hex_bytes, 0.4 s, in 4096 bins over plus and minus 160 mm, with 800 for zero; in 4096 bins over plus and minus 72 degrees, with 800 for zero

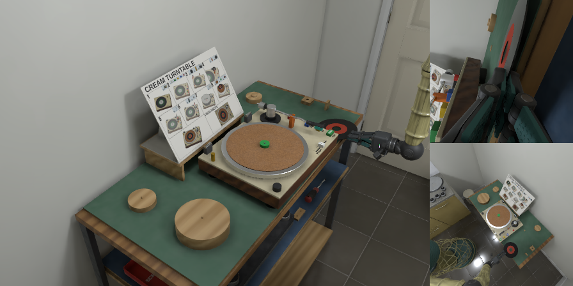R 570 1009 1373, -79 15 60, 12 99 -9, 1. Base. Camera 1042, -1 60 80, 100 1 0

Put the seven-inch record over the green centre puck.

7FE77B7E7800800800FFF800800800
